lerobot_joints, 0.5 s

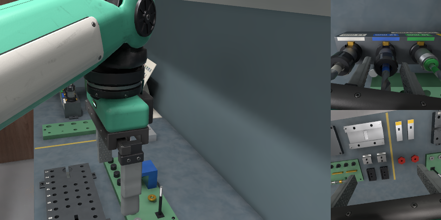R joints 127 76 -108 115 -75 103 -141, 461 -424 334, 0 0 -100, 0 100 0, 110. L joints 111 77 -121 78 -83 80 166, 538 668 146, 0 0 -100, 22 98 0, 53. Torso joints 692. Base. Camera 371 -747 568, 41 83 -38, 91 -42 6
{"right_j1.pos": 127.3, "right_j2.pos": 76.3, "right_j3.pos": -108.2, "right_j4.pos": 114.7, "right_j5.pos": -74.7, "right_j6.pos": 102.6, "right_j7.pos": -141.3, "right_grip.pos": 100, "left_j1.pos": 110.6, "left_j2.pos": 77.4, "left_j3.pos": -121.5, "left_j4.pos": 77.5, "left_j5.pos": -83.2, "left_j6.pos": 79.7, "left_j7.pos": 165.8, "left_grip.pos": 49, "t1.pos": 691.9, "forward.pos": 0.0, "left.pos": 0.0, "turn_left.pos": 0.0}

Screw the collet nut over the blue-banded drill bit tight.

{"right_j1.pos": 127.3, "right_j2.pos": 76.3, "right_j3.pos": -108.2, "right_j4.pos": 114.7, "right_j5.pos": -74.7, "right_j6.pos": 102.7, "right_j7.pos": -141.3, "right_grip.pos": 100, "left_j1.pos": 110.7, "left_j2.pos": 77.5, "left_j3.pos": -121.4, "left_j4.pos": 77.5, "left_j5.pos": -83.2, "left_j6.pos": 80.0, "left_j7.pos": 165.9, "left_grip.pos": 28, "t1.pos": 691.9, "forward.pos": 0.0, "left.pos": 0.0, "turn_left.pos": 0.0}
